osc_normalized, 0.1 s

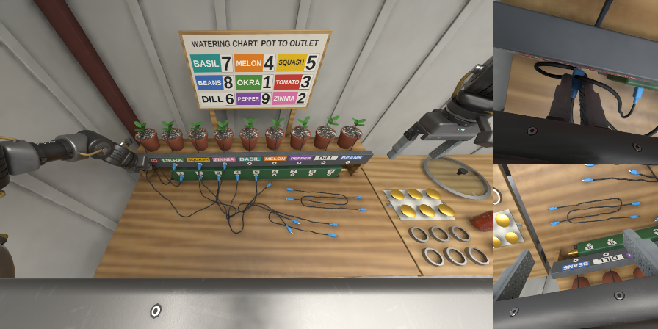R 421 -467 443, 1 0 -100, -1 100 0, 110. L 603 484 143, 39 1 -92, 1 -100 0, 12. Base. Head 0 52. Camera 115 -2 783, 62 0 -78, 0 -100 0

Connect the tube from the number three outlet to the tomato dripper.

[-0.002, -0.001, 0.001, 0.000, 0.000, 0.000, -1.00, 0.008, 0.004, 0.000, 0.000, 0.000, 0.000, 1.00, 0.000, 0.000, 0.000, 0.000, 0.000]
